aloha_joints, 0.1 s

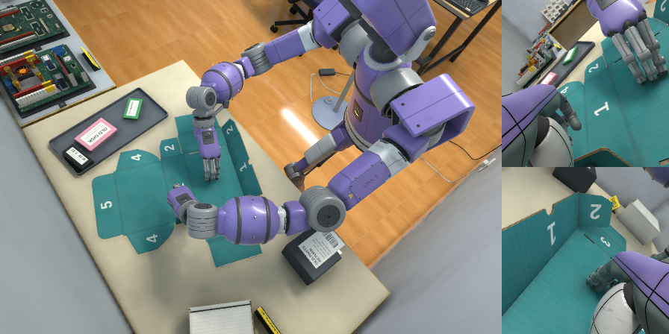R joints 63 27 -42 87 72 -75 -55, 510 -55 14, 10 2 -99, 3 100 3, 96, tips 15 -13 121, 21 106 124, 4 107 125, -13 107 122. L joints 82 18 -43 49 81 -71 -70, 637 92 49, 12 -8 -99, -18 98 -10, 30, tips 16 -16 107, 16 -77 107, 6 -44 74, -10 -40 66. Torso joints 454. Base. Camera 667 467 960, -26 -42 -87, -93 35 10
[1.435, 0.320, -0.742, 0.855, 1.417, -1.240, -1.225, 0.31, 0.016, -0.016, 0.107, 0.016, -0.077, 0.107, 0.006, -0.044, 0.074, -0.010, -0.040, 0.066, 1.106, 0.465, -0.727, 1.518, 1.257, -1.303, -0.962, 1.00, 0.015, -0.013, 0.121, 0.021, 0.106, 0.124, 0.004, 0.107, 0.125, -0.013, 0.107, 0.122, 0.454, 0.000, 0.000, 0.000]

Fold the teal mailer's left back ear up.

[1.505, 0.219, -0.808, 0.745, 1.365, -1.282, -1.269, 0.30, 0.016, -0.016, 0.106, 0.017, -0.077, 0.107, 0.006, -0.043, 0.074, -0.011, -0.040, 0.066, 1.088, 0.460, -0.730, 1.485, 1.264, -1.288, -0.992, 0.94, 0.019, -0.008, 0.123, 0.021, 0.106, 0.124, 0.005, 0.100, 0.127, -0.013, 0.107, 0.122, 0.453, 0.000, 0.000, 0.000]
